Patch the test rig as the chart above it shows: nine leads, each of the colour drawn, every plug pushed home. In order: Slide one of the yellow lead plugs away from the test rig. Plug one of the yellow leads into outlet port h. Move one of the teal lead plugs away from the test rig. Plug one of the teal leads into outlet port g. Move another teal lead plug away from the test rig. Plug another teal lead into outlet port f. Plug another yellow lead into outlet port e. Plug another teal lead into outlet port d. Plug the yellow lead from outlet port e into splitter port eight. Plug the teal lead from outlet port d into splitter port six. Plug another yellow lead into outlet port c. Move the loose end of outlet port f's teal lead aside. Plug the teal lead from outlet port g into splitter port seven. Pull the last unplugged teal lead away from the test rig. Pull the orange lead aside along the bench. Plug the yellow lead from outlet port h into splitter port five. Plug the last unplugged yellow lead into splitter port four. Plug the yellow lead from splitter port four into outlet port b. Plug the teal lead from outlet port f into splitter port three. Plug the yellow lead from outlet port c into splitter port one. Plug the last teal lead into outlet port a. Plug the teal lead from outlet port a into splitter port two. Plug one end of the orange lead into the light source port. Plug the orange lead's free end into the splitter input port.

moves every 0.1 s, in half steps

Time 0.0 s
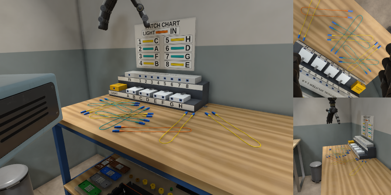C517 R479479449500600500400500509152t500408676i530590678m500590678r470590678e451372343

hold
Ri500503499r500503499
Ri500513494r500513494
Ri500520490r500520490
Ri500528482r500528482
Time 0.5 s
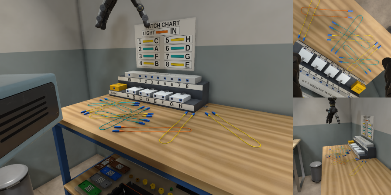C517 R479479449500600500400500509152t500408676i530605671m500590678r470605671e451372343

Ri500522485r500522485
Ri500515489r500515489
Ri500507494r500507494
hold
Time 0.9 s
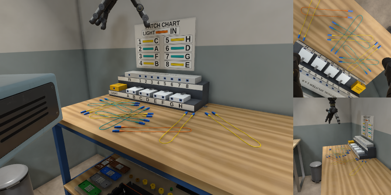C517 R479479449500600500400500509152t500407676i530623659m500590678r470623659e451372343

hold
R510506494500502500500t500504500m500497500
R524516485500504500500t500507500m500493500
R548530471500508500500t500510500m500490500
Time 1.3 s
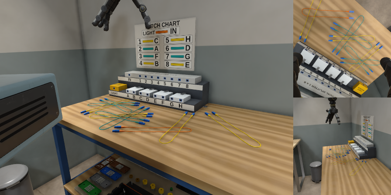C517 R482481447500600500401500511149t500413676i530621661m500585679r470621661e452372343

R573546456500512500500t500511500m500490500
R587556447500516500500t500510499m500490499
R594560445500518500500t500508499m500489499
R594560445500518500500t500506499m500489499
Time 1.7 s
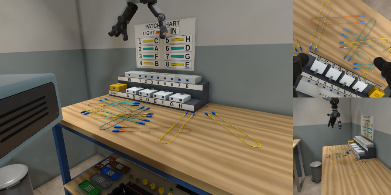C517 R500492436500600500402500522124t500424676i530621661m500571678r470621661e457372342

R594562443500516500500t500506500m500490500
R594560443500516500500t500507500m500490500
R596560444500518498500t500508500m500489500
R594560443500518498500t500508500m500488500
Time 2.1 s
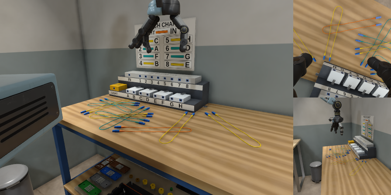C517 R519505425500600500406500534104t500431676i530620661m500558678r470621661e465375342

R594560443500518500500t500509500m500488500
R594560445500516500500t500509500m500488498
R596562445500516498500t500509500m500488493
R594562443500516498500t500509500m500488488
